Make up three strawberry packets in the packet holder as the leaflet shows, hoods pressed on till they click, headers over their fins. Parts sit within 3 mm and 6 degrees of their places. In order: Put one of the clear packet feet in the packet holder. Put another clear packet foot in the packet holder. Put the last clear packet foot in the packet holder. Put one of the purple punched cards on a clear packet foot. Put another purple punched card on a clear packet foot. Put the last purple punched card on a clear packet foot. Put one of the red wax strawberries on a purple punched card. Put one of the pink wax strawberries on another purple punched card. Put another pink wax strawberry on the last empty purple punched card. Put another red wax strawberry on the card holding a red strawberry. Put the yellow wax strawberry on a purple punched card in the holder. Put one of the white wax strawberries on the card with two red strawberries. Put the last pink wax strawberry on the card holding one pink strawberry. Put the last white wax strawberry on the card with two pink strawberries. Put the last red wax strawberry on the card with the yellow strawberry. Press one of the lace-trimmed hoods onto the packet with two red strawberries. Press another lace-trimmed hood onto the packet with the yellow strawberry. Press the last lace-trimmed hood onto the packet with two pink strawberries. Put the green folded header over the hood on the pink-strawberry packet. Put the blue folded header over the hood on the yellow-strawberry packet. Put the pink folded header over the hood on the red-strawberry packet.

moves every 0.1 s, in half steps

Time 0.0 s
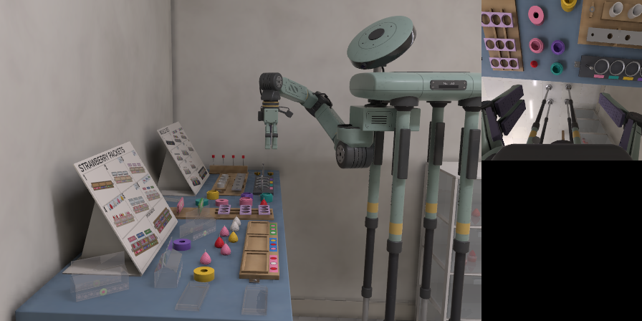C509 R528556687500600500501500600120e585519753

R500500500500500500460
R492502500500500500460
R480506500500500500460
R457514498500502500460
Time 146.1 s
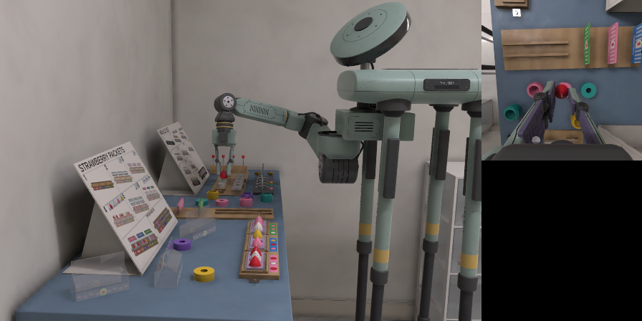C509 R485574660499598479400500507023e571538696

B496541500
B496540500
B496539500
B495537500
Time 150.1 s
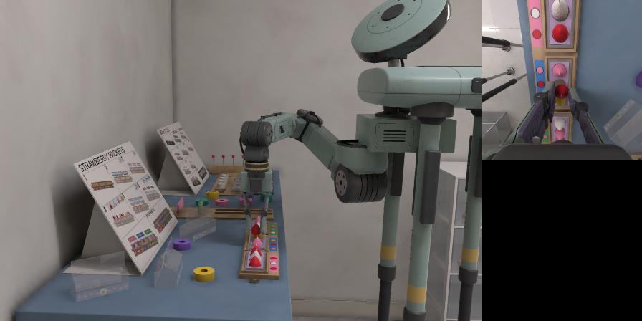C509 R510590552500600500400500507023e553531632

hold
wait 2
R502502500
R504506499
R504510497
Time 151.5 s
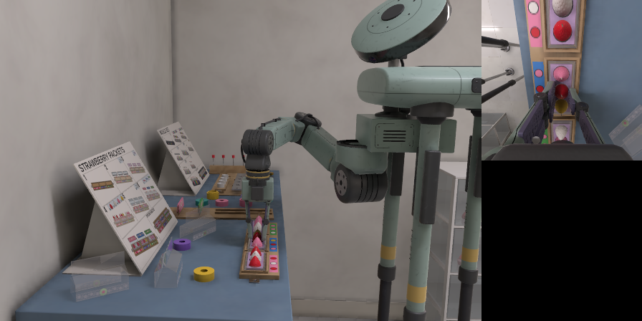C509 R511596552500600500400500507023e553534632

R500508500
hold
R500500500500502500510
hold
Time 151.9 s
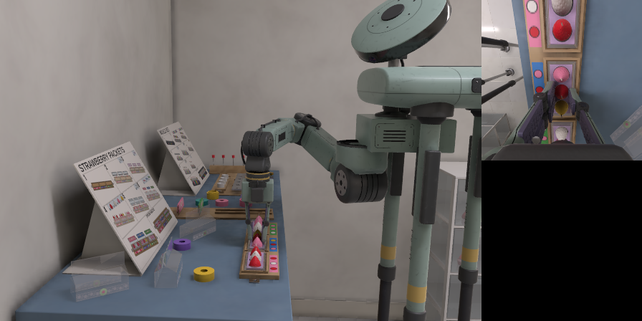C509 R511597552500600500400500508026e552534632

hold
hold
hold
hold
R498486500
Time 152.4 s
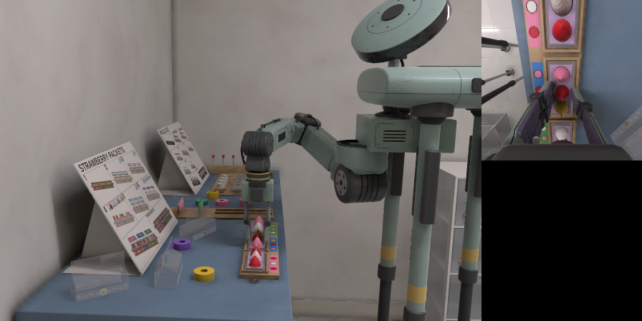C509 R511597552500600500400500508033e552534632

R498468500e506486499
R500446500e509476496
R495434495500500500491e502472491
R477438478500498500500e473468479
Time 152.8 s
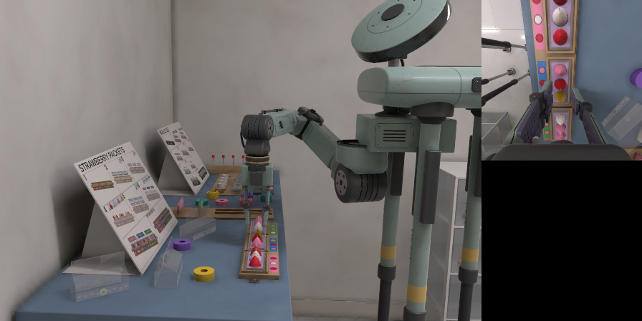C509 R510584551500600500400500508030e554529631

R457454460e433486471
R438470443500498498500e402500458
R427486433500498500500
R422492428500496500500
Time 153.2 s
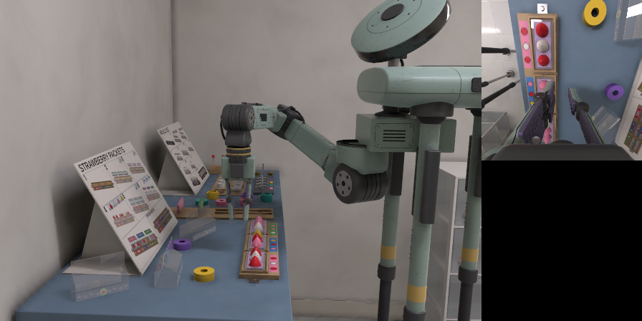C509 R496579538500600500400500506024e536527622

R420494424
R418496425498496502500e407518431
R418496427e413528430
R420498426500496502500e426512423
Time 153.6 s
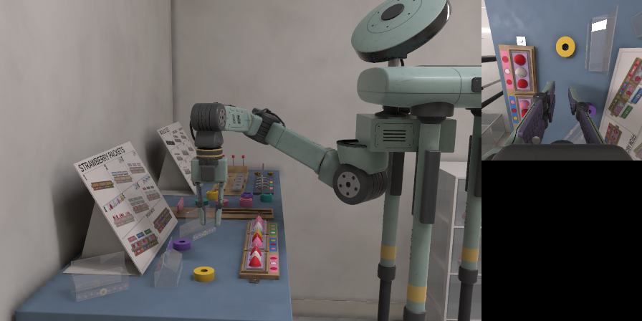C509 R480577524501600500400501504024e516529606

R420498426500496502500e439498418
R420498426e445500419
R428500435498498502500e455504425
R438508445e465504436
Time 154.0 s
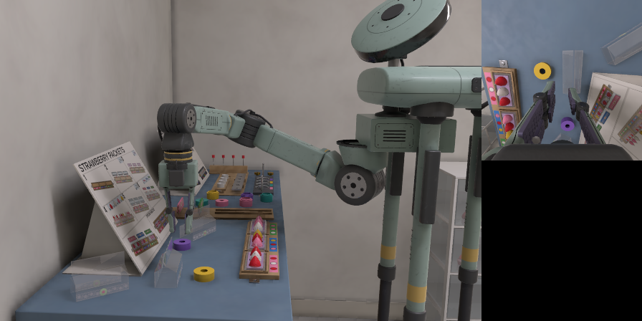C509 R462577507501600500400501501024e503529588

R453516456e474508450
R471518475e482514473
R486516491e492510491
R495510497500498502500
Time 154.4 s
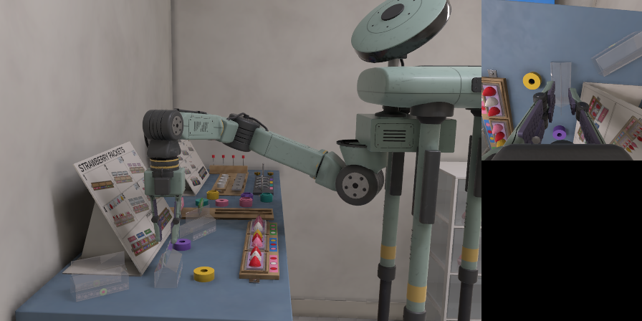C509 R457580502501600500400501501024e499531581

hold
R500502500
hold
hold
hold
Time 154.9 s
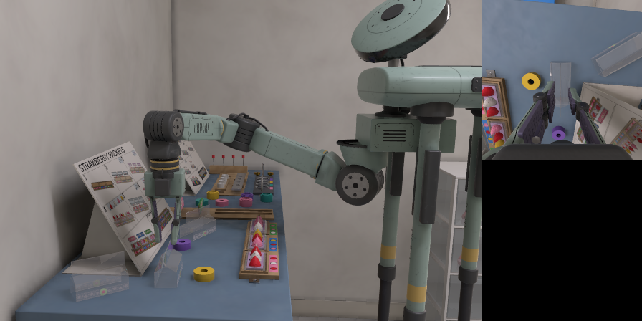C509 R457581502500600500400500500024e499531581

R502512500
R504526497
R504536497
R502540500
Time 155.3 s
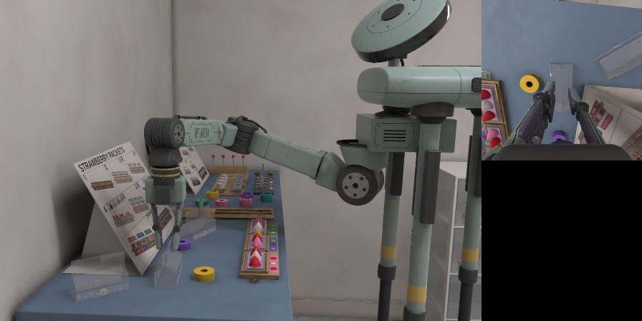C509 R457586501500600500400500500024e498534581

R500530500
R500518500
R500508500
hold
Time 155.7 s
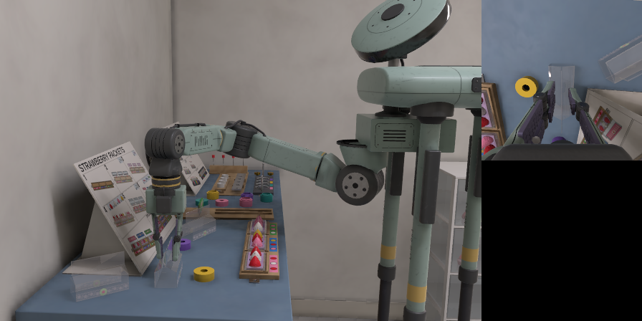C509 R457590501500600500400500500024e498536582

hold
R500500500500498500476
hold
hold
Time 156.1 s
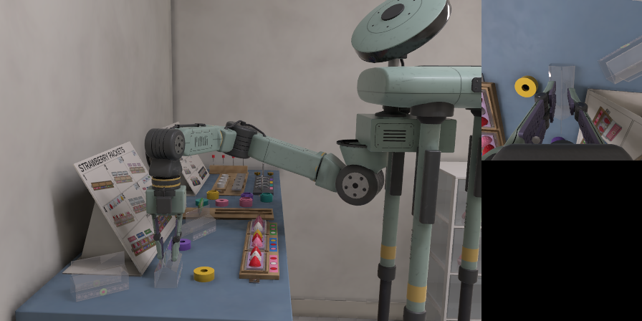C509 R457591501500600500400500499017e498537582

hold
hold
hold
hold
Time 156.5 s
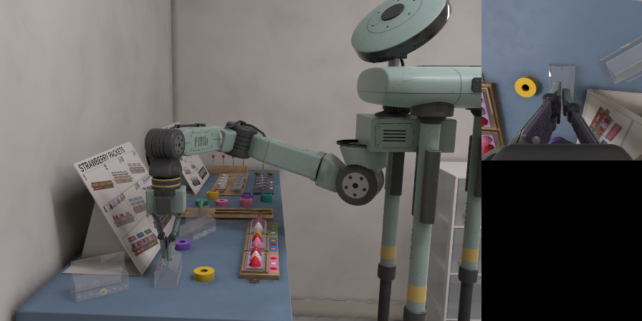C509 R457591501500600500400500499001e498537582

hold
hold
hold
R500486500e504486499
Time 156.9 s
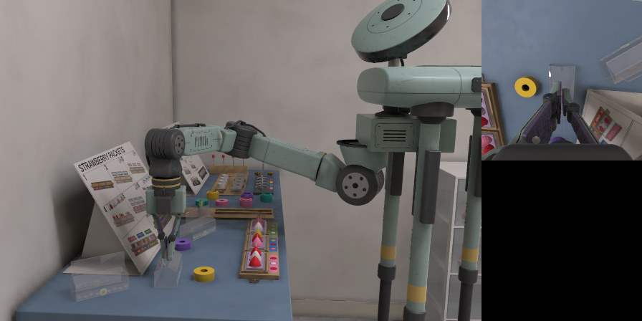C509 R457591501500600500400500499001e498537582

R502470500
R511452504
R524444507500502500500
R550446515500504500500e523468524
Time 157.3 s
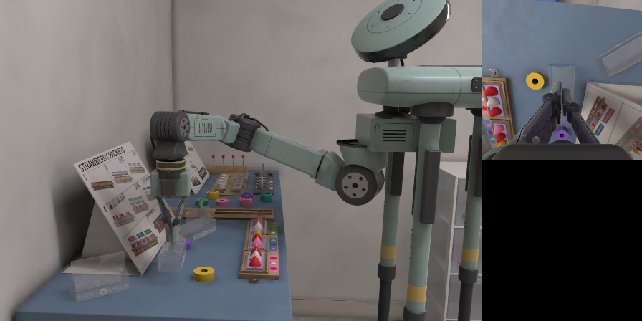C509 R461580503500600500400500500001e500532583

R574458522500504500500e532466538
R589466525500504498500e536472546
R593474526500504498500e536478546
R595476528502504498500e538480546
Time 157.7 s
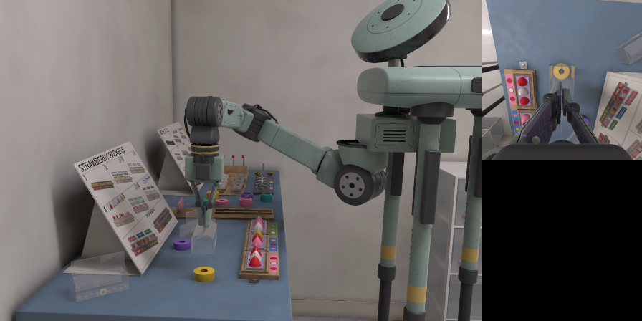C509 R480573508498600500400498504001e508525593

R593476528502504498500e536482540
R593476526500504498500e539482541
R591478525499506496500e534488536
R580488523e512518528
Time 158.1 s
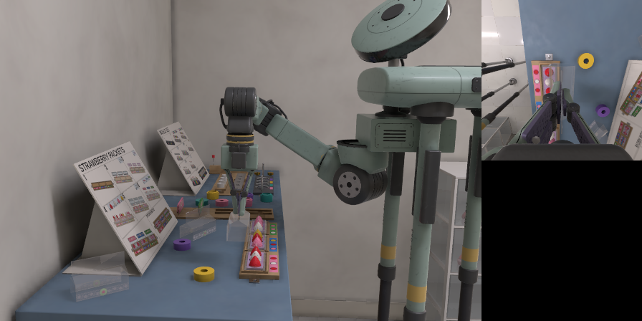C509 R500568514499600500400499507001e516521601

R565502520502502498500e500530522
R541526512
R522546506
R506556501500500498500
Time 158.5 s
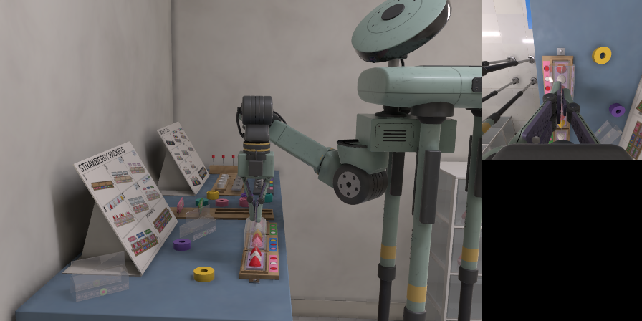C509 R508573516499600500400499508001e516527605

R502552500
R502538500
R500522500
R500510500
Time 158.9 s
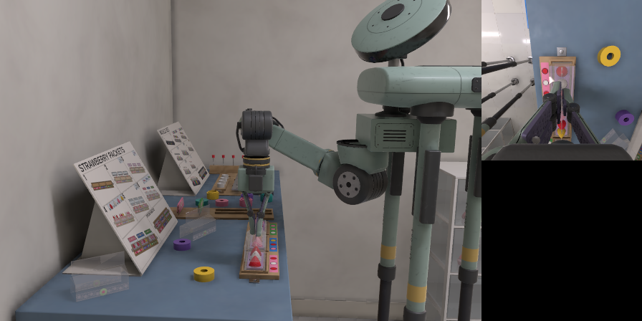C509 R508581516500600500400500508001e514531606

hold
hold
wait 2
R500502500e504494501
R500508500
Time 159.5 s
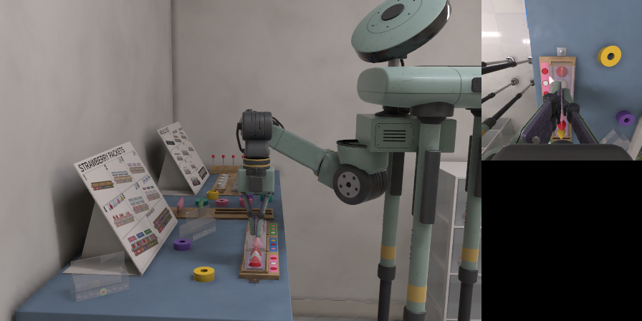C509 R508582516500600500400500508001e515531606

R500510498
R500510498
R500510500
R500512500
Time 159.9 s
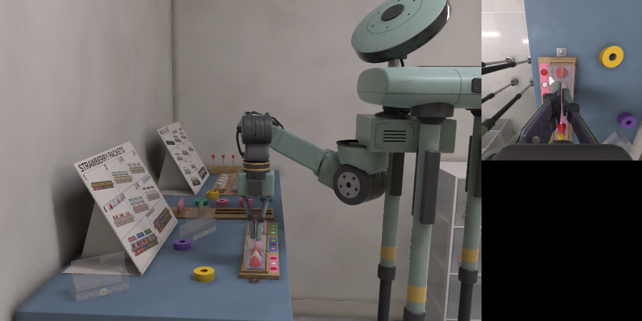C509 R508584516500600500400500508001e514532606

R500512500
R500512500
R500512500
R500516500
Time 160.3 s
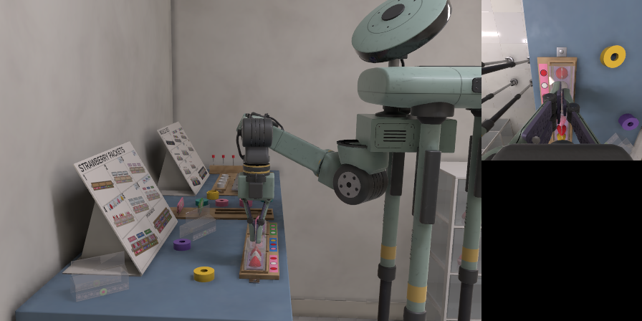C509 R508586516500600500400500508001e514532606

R500522500
R500524500
R500502500
hold
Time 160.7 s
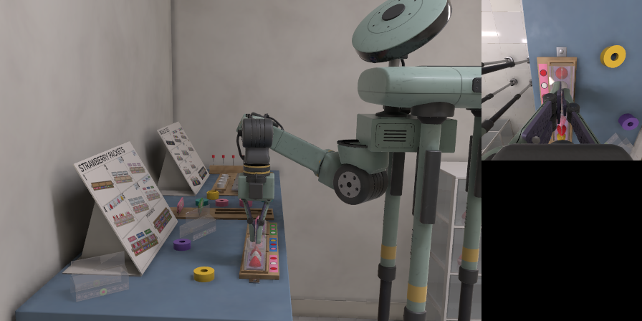C509 R508586516500600500400500508001e514533606

R500502500
hold
hold
hold
R500500500500500500514
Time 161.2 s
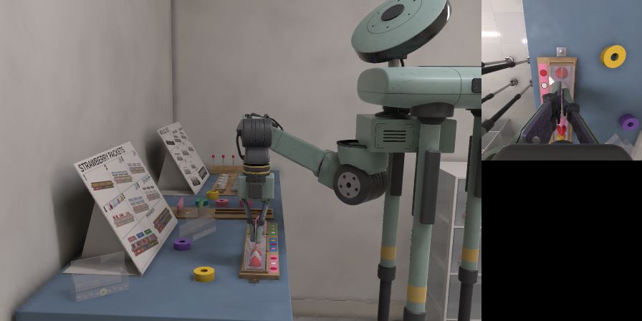C509 R508586516500600500400500508001e514533606

R500496500
R500484500
R500468500
R500448500
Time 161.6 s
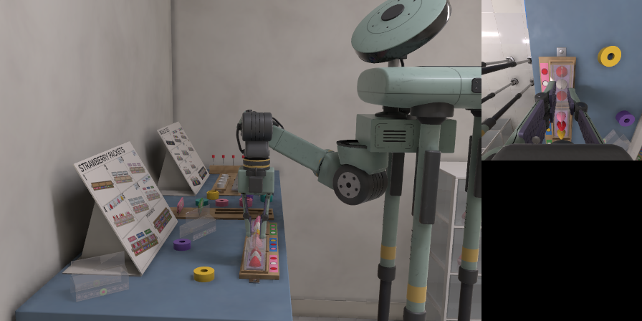C509 R508581516500600500400500508020e514532606

R496434499500500500504e509468492
R478440492500504500500
R456458484500508500500
R427476474500516498500
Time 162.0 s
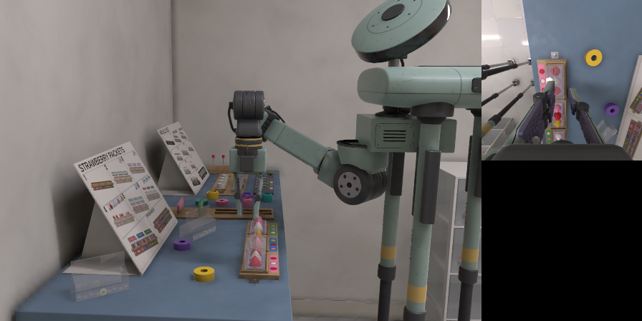C509 R501569514500600500401500512024e514526603

R408492467500526500500e475484456
R399504465500532500500e474484450
R401508465500534502500
R399510465500536502500
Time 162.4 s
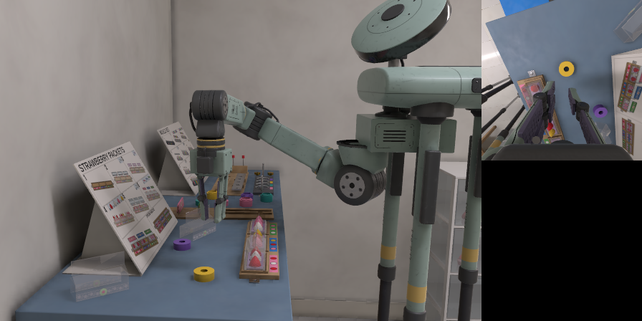C509 R480570506501600500406501535024e508524592

R399512465500534502500
R399512463498534502500e470502441
R397512463499536504500e473500436
R397512463501536504500e472506430
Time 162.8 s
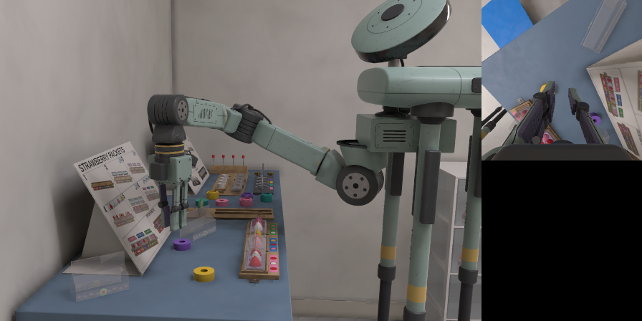C509 R458572498501600500419501559024e501524579

R399512465500534502500e471514424
R399512465498534502500e474516420
R397512463499536504500e474522409
R403514464501532504500e479526402
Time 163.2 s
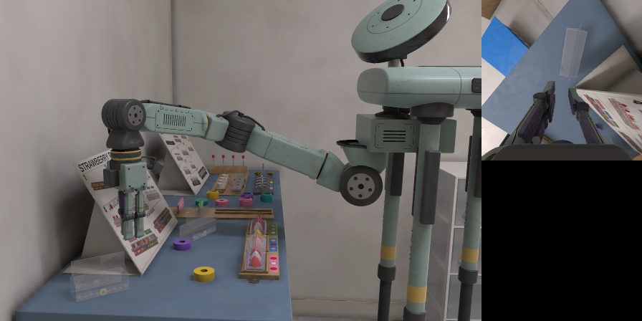C509 R436574490501600500437501577024e495528560

R408518467500528502500e485528393
R423522472501520504500e493526404
R441524479501512504500
R465522487
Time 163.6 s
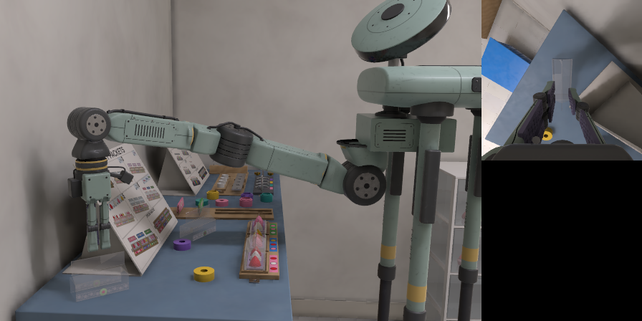C509 R421579485501600500447501585024e493535538

R482520493
hold
hold
hold
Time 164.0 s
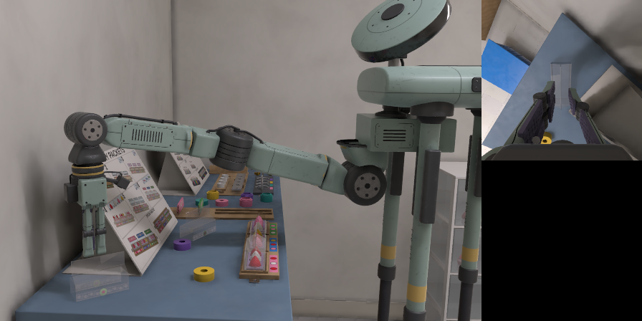C509 R420581485500600500447500585024e493536535

R500514498
R500528498500498500500
R500538498
R500538500
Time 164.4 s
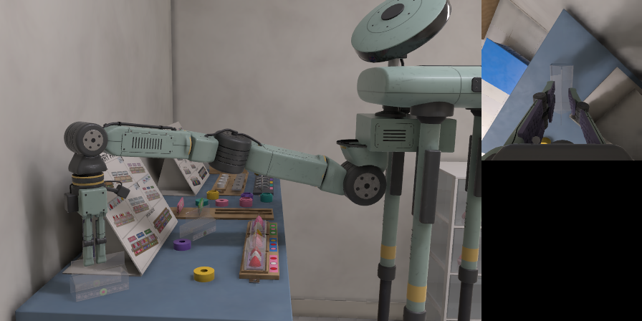C509 R420587484500600500446500584024e492539536

R500532500
R500518500
R500506500
R500502500
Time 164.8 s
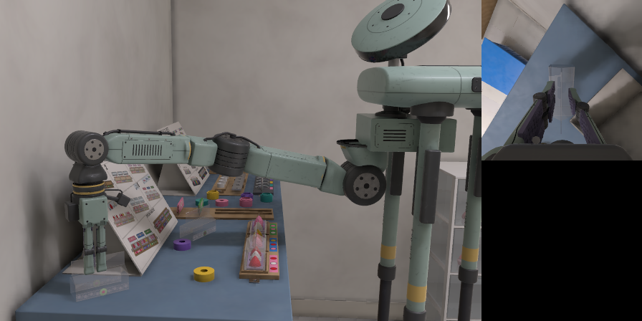C509 R420590484500600500446500584024e491541538

R500502500500500500476
hold
hold
hold
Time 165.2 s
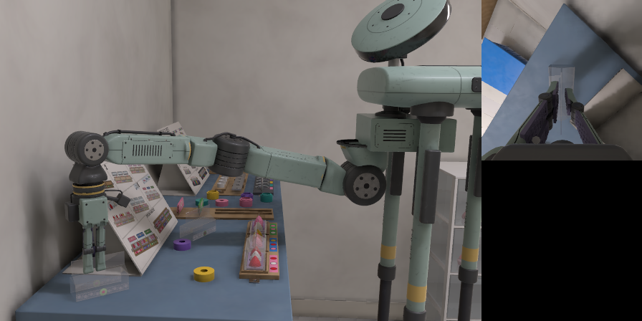C509 R420591484500600500446500584007e491541538

hold
hold
hold
hold
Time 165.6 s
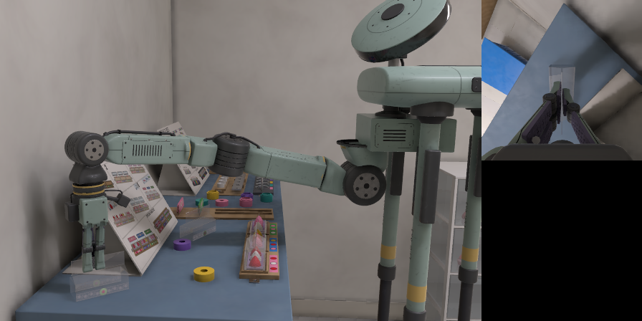C509 R420591484500600500446500584001e491541538

hold
hold
R500484500
R502470502
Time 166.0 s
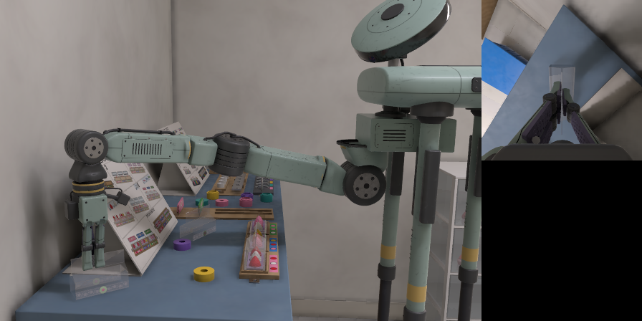C509 R420588484500600500446500584001e492541538

R515454505e507470513
R533446510500496500500e508462541
R559446521500490500500e507456578
R583454528500484498500e514456601
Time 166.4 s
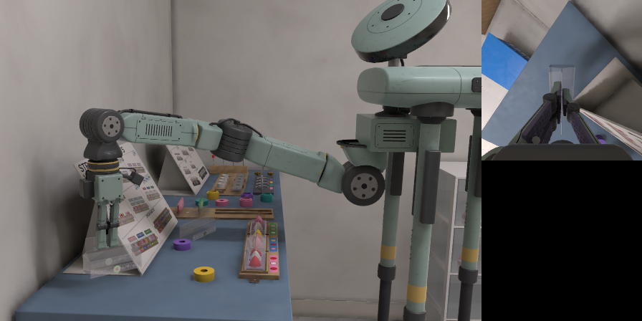C509 R427579487499600500443499582001e493533547

R596464534500480498500e519462604
R596472534499476496500e525470595
R595474536499474496500e527474584
R596474540499474496500e530478580
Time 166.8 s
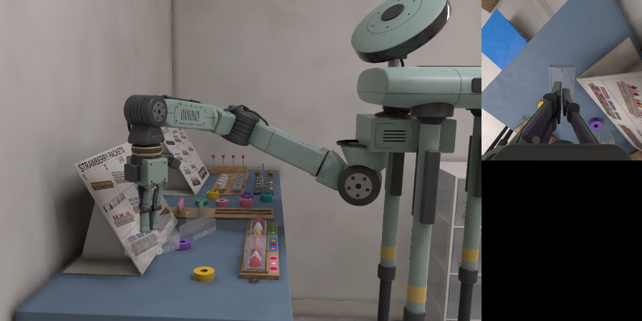C509 R450571495499600500428499570001e498525569

R594476544500474498500e534478577
R593476549502474498500e527500576
R588476554501474496500e520520571
R585476559501474496500
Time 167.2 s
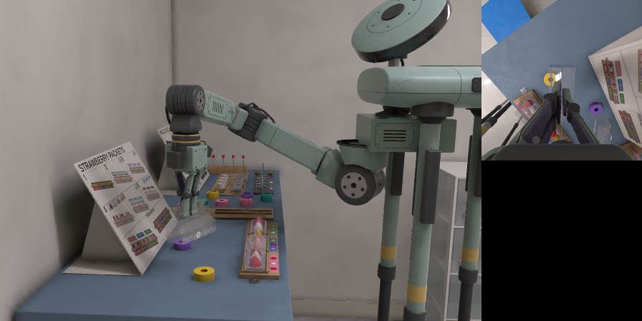C509 R470566507499600500416499555001e505524586

R583476561502474498500
R584474565500472498500
R576476566500474498500e554494569
R576476573502474498500e560492568
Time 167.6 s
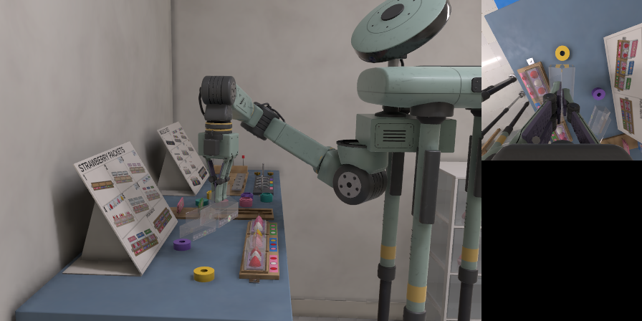C509 R487561521499600499407499537001e514525602

R572476575502474498500e556510566
R569478580501472496500e554524567
R565486583501474496500e564522567
R563500579502476498500e585508567
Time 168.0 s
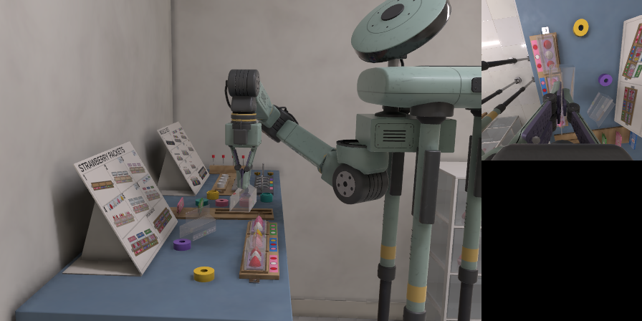C509 R502557538499600500402499519001e528528617

R555522571500478498500e592508561
R544544558500484498500e590508551
R528570537500490498500e560520537
R513582516e525534524
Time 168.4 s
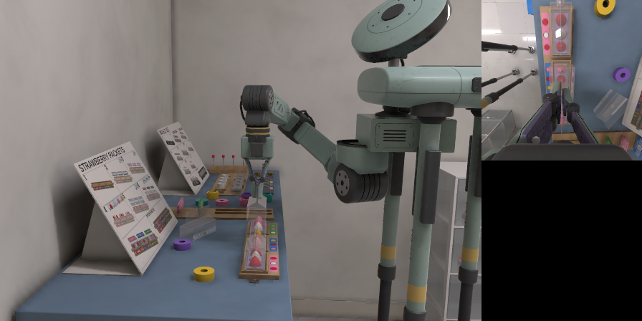C509 R510569549500600500400500508001e545531628

R503576505500498500500e507536515
R500562502
R500542500
R500522500
